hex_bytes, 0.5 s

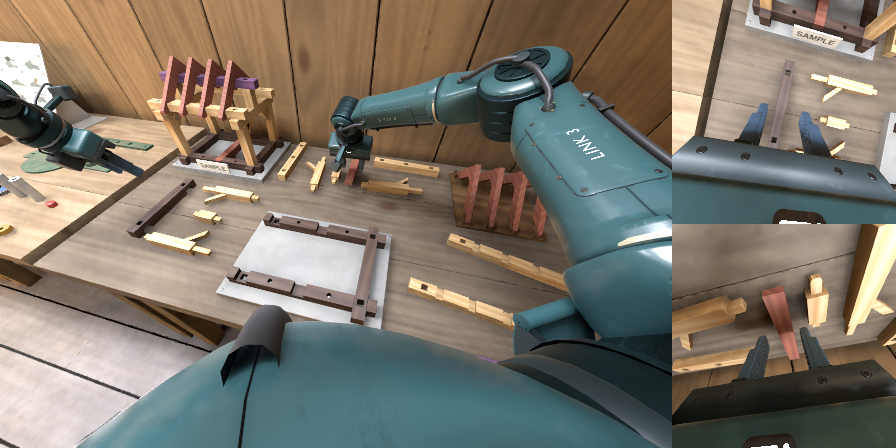R 52 390 597, 12 88 46, -97 1 24, 44. L -482 299 438, 11 88 46, 97 0 -25, 44. Base. Head -15 48. Camera 442, 0 74 67, 100 0 0

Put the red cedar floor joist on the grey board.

7FD8149BB7EA7FD805F37800800800800800800995800800800800800
